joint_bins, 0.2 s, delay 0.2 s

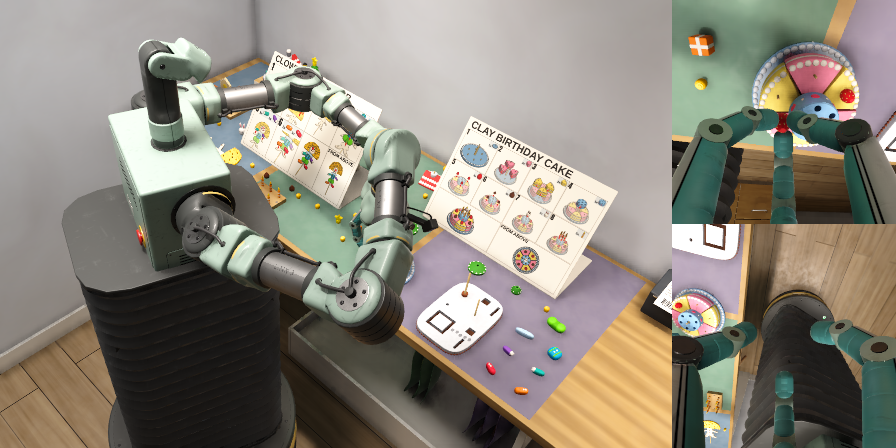R joints 131 68 -98 124 -109 133 8, 331 -330 1111, 0 0 -100, -100 -5 -1, 53, tips 0 -35 147, 30 17 147, -30 18 146. L joints 87 6 -93 85 -121 97 24, 493 -68 881, 0 -10 -99, 90 -43 4, 9, tips 0 12 146, 12 -7 146, -10 -7 146. Torso joints 331. Base. Camera -171 -1081 2018, 34 64 -68, 90 -43 4

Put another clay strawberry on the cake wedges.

128 128 128 128 128 128 128 95 128 128 128 128 128 128 128 128 128 126 128 127 127 127 126 129 0 128 128 128 128 128 128 128 128 128 128 128 128 128
